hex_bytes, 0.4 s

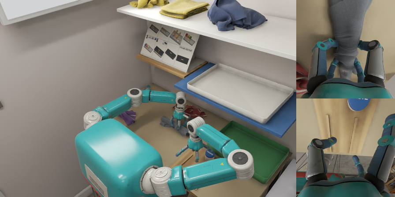R 165 1034 867, 0 100 -1, 5 -1 -100, 60, tips 0 -37 123, 96 0 109, 0 36 123, -96 0 108. L 106 1129 1204, -11 99 -10, -3 -11 -99, 51, tips 0 34 122, 31 0 123, 0 -30 122, -29 0 123. Base. Camera 1153, -5 59 80, 100 8 0

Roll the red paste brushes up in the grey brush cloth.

8008008008008008008558008008008008008008008008008008008009006FB7EF9038F77F3B76800800800800800800800800800800800800800800800
